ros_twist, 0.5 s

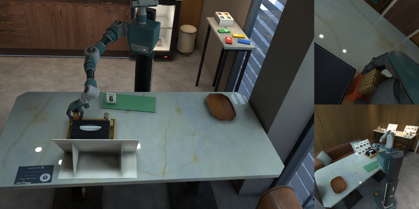R 732 -168 829, 2 1 -100, 37 -93 0, 37, tips 15 20 124, 24 71 126, 7 72 125, -10 43 56, -22 42 51. Base. Camera 1863 602 2065, -75 -17 -64, -30 95 9

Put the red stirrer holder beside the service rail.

twist: {linear: {x: 0.000, y: 0.000, z: 0.000}, angular: {x: 0.00, y: 0.00, z: 0.00}}
gripper: {position: 0.052}
thumb: {thumb_x: 0.000, thumb_y: -0.015, thumb_z: 0.000}
index: {index_x: -0.002, index_y: 0.019, index_z: 0.000}
middle: {middle_x: 0.000, middle_y: 0.019, middle_z: 0.000}
ring: {ring_x: 0.000, ring_y: -0.001, ring_z: 0.004}
little: {little_x: -0.001, little_y: -0.002, little_z: 0.002}
cmd_vel: {linear: {x: 0.000, y: 0.000}, angular: {z: 0.000}}
